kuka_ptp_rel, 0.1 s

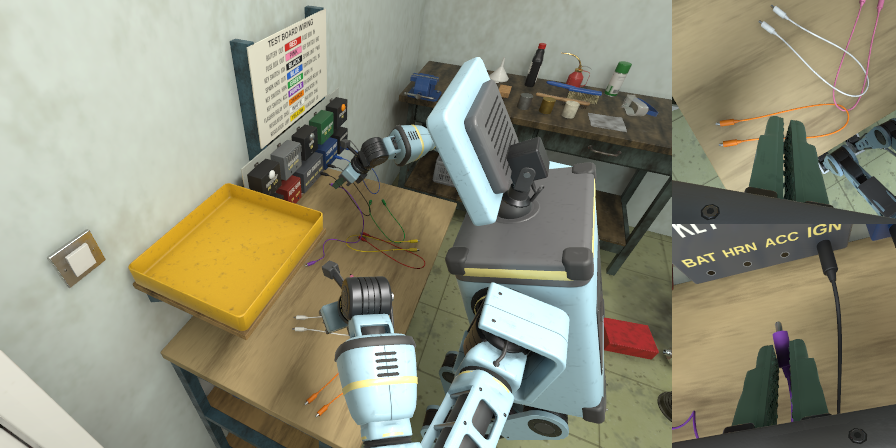R joints 114 49 -90 99 59 -65 55, 649 -267 173, 62 2 -78, 3 -100 0, 11. L joints 118 87 -64 140 -74 83 -164, 351 299 276, 34 -28 -90, -64 -77 0, 4. Torso joints 427. Base. Camera 143 738 981, 34 -67 -66, -89 -46 1

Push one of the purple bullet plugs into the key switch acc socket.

R: PTP_REL {A1 -0.37, A2 -1.01, A3 0.19, A4 -2.28, A5 0.26, A6 0.71, A7 -1.18}
R: GRIP(0.0)
L: PTP_REL {A1 0.03, A2 0.01, A3 0.03, A4 0.06, A5 0.03, A6 0.02, A7 0.06}
L: GRIP(6.8)
